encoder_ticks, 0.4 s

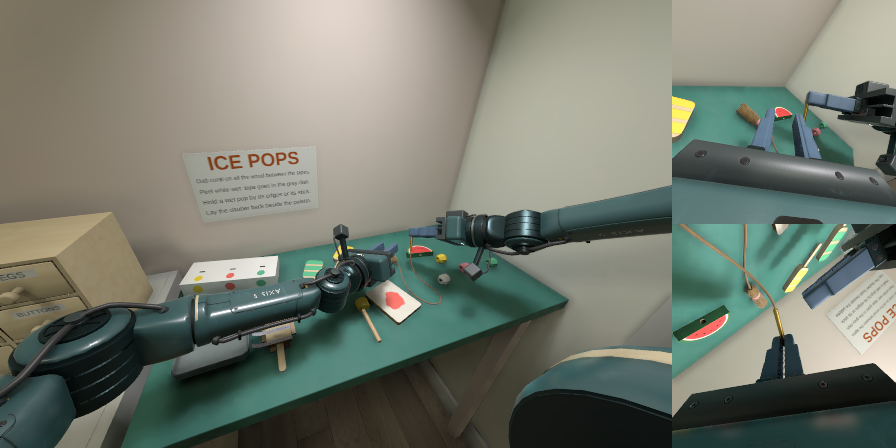R joints 3 121 -32 116 -117 -19 -109, 478 -397 116, 84 39 -39, -18 86 48, 4. L joints 79 -10 -98 75 -15 -24 -62, 482 -320 89, 46 -88 -10, -82 -47 33, 26. Torso joints 244. Base. Camera 113 -35 400, 81 -33 -48, -38 -92 0
2078,3425,1685,3369,713,1830,811,4,2949,1936,928,2898,1882,1778,1348,26,244,0,0,2048

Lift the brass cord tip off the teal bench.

1956,3408,1794,3287,576,1695,800,0,2949,1936,928,2898,1882,1779,1348,26,244,0,0,2048
